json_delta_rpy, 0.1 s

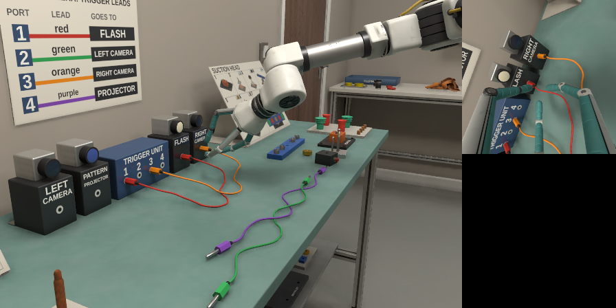R 771 -177 79, 79 5 -61, -61 -3 -79, 35, tips 0 -24 199, 21 12 199, -21 13 199. Base. Camera -27 539 371, 68 -67 -28, -70 -71 0

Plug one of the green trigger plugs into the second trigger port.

{"arm": {"position": {"x": -13.2, "y": -4.5, "z": 1.2}, "rotation": {"roll": 0.0, "pitch": 0.3, "yaw": -4.4}}}
